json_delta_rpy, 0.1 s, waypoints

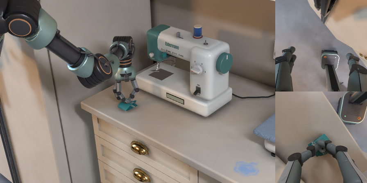R 453 -493 42, -16 0 -99, -17 98 3, 3, tips 0 -12 146, 12 -2 145, -12 18 147. L 656 237 174, 0 0 -100, 0 -100 0, 126, tips 0 75 145, 12 -74 147, -12 -74 147. Camera -1183 -598 1015, 87 3 -50, 0 -100 -7

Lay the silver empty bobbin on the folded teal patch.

{"right": {"position": {"x": 4.9, "y": -4.6, "z": -11.4}, "rotation": {"roll": 0.0, "pitch": -0.1, "yaw": 0.1}, "grip": 0.00, "thumb": {"thumb_x": 0.0, "thumb_y": 8.0, "thumb_z": -3.4}, "index": {"index_x": 0.0, "index_y": -0.9, "index_z": -0.3}, "middle": {"middle_x": 0.0, "middle_y": -10.9, "middle_z": -3.9}}, "left": {"position": {"x": -0.6, "y": -0.1, "z": -0.1}, "rotation": {"roll": 0.0, "pitch": -0.1, "yaw": 0.0}}}
